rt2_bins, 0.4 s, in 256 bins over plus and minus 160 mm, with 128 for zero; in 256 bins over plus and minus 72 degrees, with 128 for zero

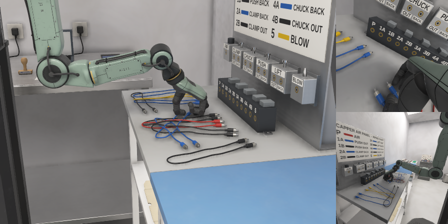R 539 23 -2, -6 18 -98, 100 1 -6, 13, tips 22 33 129, 23 79 131, 8 53 90, -13 49 80. Base. Camera 219 -1326 477, 17 93 -32, 98 -18 -1

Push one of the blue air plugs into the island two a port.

0 127 128 127 128 128 128 240 128 132 128 129 123 127 128 128 128 128 128 128 128 128 128
